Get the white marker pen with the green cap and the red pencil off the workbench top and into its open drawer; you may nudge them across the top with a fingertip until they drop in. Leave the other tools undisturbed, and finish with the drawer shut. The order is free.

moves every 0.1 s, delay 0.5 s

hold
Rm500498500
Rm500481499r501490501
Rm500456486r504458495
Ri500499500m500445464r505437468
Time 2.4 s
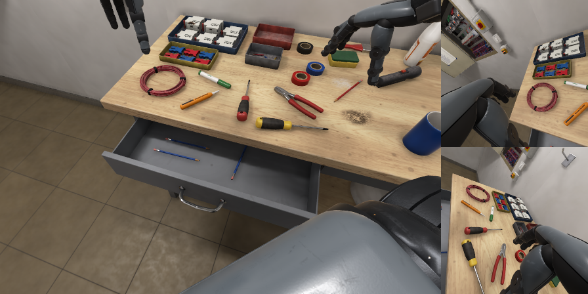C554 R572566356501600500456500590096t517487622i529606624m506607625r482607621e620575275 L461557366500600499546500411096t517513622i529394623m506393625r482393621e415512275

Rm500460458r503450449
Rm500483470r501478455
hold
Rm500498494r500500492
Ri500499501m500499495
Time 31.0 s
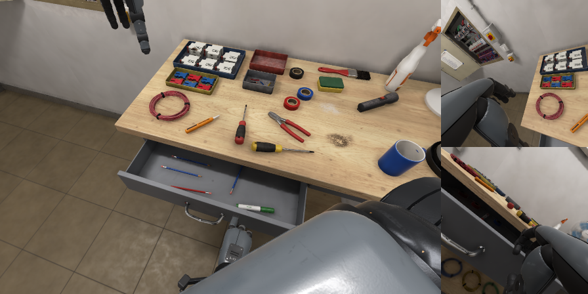C554 R515666293518589541531455584018t518522607i526570608m506544574r487540566e584610239 L461557366500600499546500411096t517513622i529394623m506393625r482393621e415512275

R502504506
hold
hold
hold
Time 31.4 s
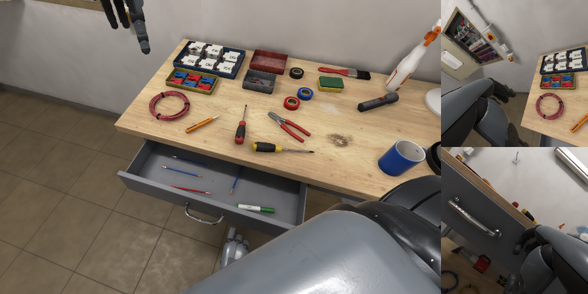C554 R515683294518582555526442578018t518522607i526570608m506544574r487540566e577615243 L461557366500600499546500411096t517513622i529394623m506393625r482393621e415512275

R502500506501500499500
R505501513503500499500
R506501517503500499500
R506501518503500499500
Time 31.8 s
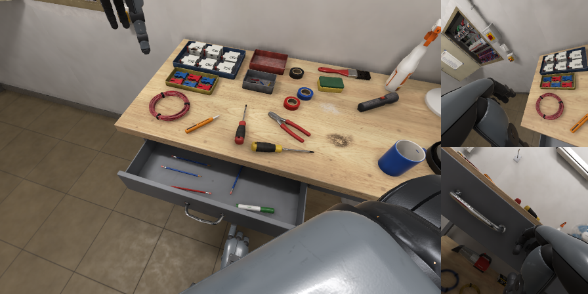C554 R516686297518582554526443578018t518522607i526570608m506544574r487540566e576616244 L461557366500600499546500411096t517513622i529394623m506393625r482393621e415512275

R507501521504500499500
R509502527505500499500i500501501
R512503537505500498500i500503502
R514503543506500498500
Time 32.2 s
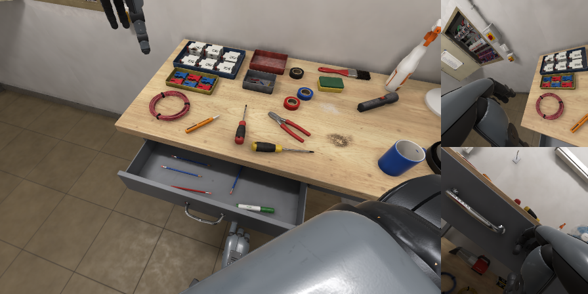C554 R517686300519580557525440576018t518522607i526570608m506544574r487540566e577616246 L461557366500600499546500411096t517513622i529394623m506393625r482393621e415512275

R515504546507500498500i501504502e501503526
R515503545507500498500i501504501
R515503545507500497500i501504501
R515503544507501497500
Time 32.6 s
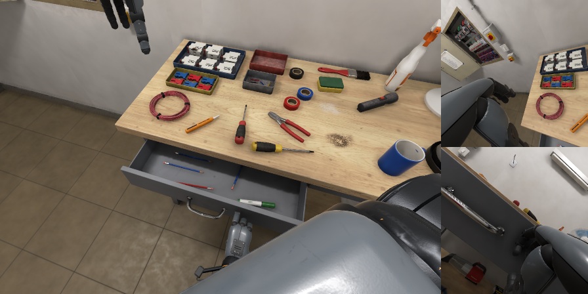C554 R520686311520576562524435572017t518522607i526567608m506544574r487540566e577617251 L461556366500600500546500411096t517513622i529394623m506393625r482393621e415512276

R514502543506501498500
R514502540506500498500i501504501
R511502533505500499500
R509501526503500499500
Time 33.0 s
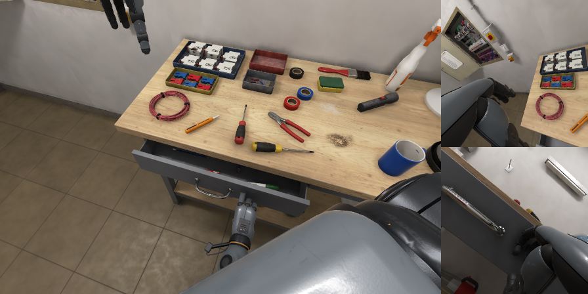C554 R526687329522568570521427565018t518522607i526569609m506544574r487540566e577618260 L461557366500600499546500411096t517513622i529394623m506393625r482393621e415512275

R506500518502500499500i500502501
R504500513
R503500509
R502500506i500501500
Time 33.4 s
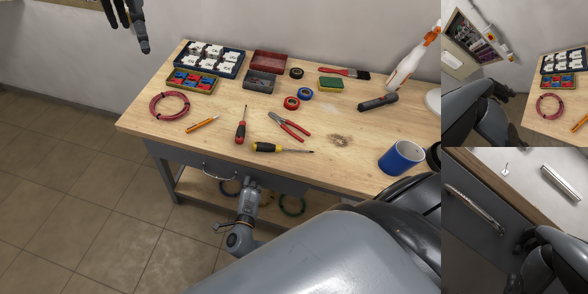C554 R532688346525559577518420557018t518522607i526570609m506544574r487540566e575619269 L461557366500600499546500411096t517513622i529394623m506393625r482393621e415512275

R501501503
Ri500499500
Ri500498499
hold
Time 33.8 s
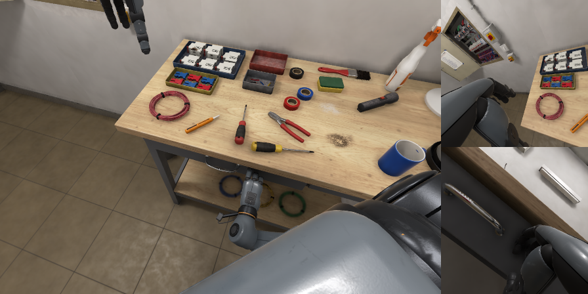C554 R534688353526557578517418554019t518522607i526571610m506544574r487540566e573619274 L461557366500600499546500411096t517513622i529394623m506393625r482393621e415512275

hold
R500500500
hold
R499500496t500494500i501506500
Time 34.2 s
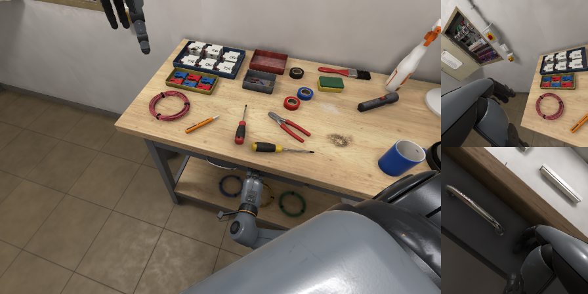C554 R535688354526557578517418554019t518522607i526572610m506544574r487540566e573619275 L461557366500600499546500411096t517513622i529394623m506393625r482393621e415512275

R496499489t500488506i501512506
R493499479t500489507i501510507
R490498470i501507506
R488498464t499496503i500503503
R487498461t500498502
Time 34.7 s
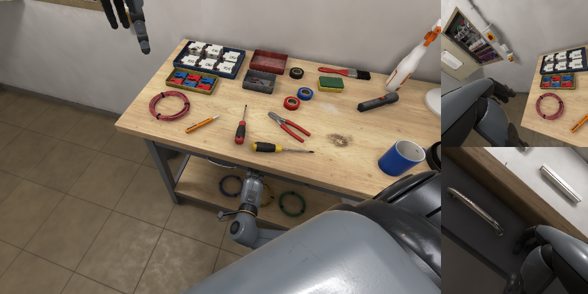C554 R535688354526557578517418555019t518522607i526571609m506544574r487540566e573619275 L461557366500600499546500411096t517513622i529394623m506393625r482393621e415512275

R488498464t500499501
R490499470
R493499477
R494499483
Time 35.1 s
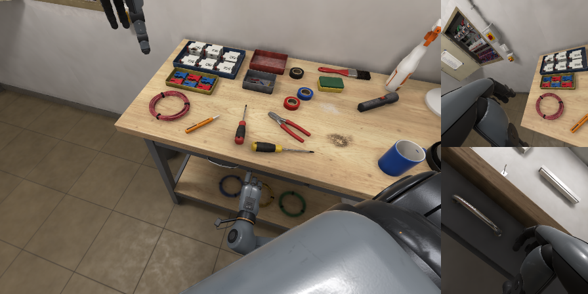C554 R532688346526557578518418555036t517510614i527582616m506544574r487540566e574619270 L461557366500600499546500411096t517513622i529394623m506393625r482393621e415512275

R496500490
R499500496
hold
hold
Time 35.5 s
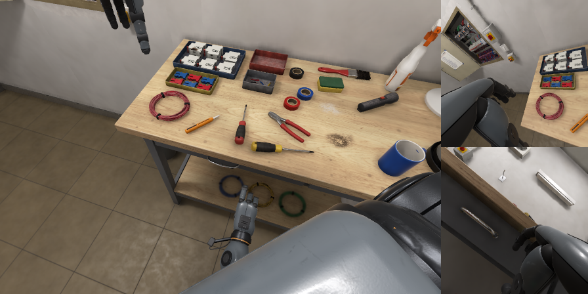C554 R527687331526557578518418555039t517509616i527584617m506544574r487540566e573620263 L461557366500600499546500411096t517513622i529394623m506393625r482393621e415512275

hold
hold
hold
hold
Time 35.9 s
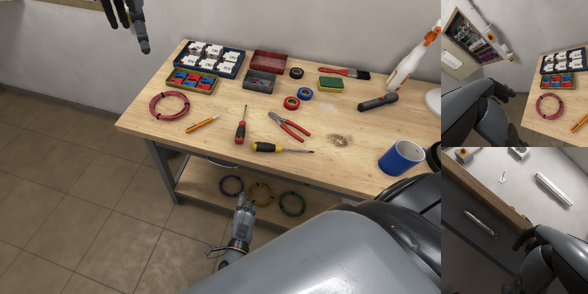C554 R525687326526557578517418555039t517509615i527584617m506544574r487540566e572620261 L461557366500600499546500411096t517513622i529394623m506393625r482393621e415512275

hold
hold
hold
hold
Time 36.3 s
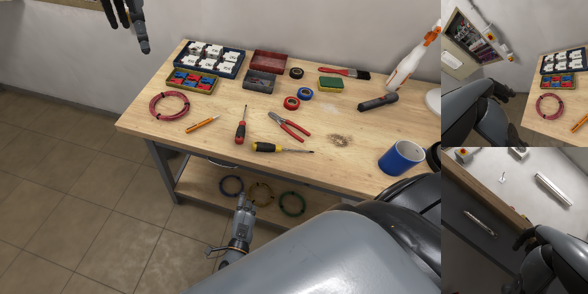C554 R525687326526557578518418555039t517509615i527584617m506544574r487540566e572620261 L461557366500600499546500411096t517513622i529394623m506393625r482393621e415512275

hold
hold
hold
hold
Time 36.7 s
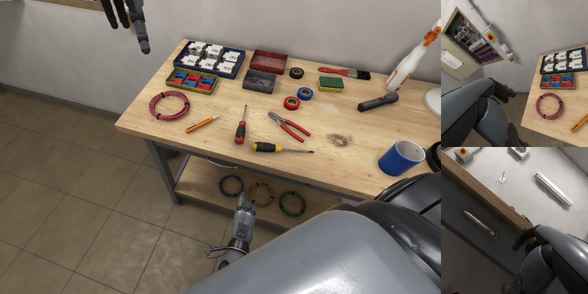C554 R525687326526557578518418555039t517509615i527584617m506544574r487540566e572620261 L461557366500600499546500411096t517513622i529394623m506393625r482393621e415512275

done
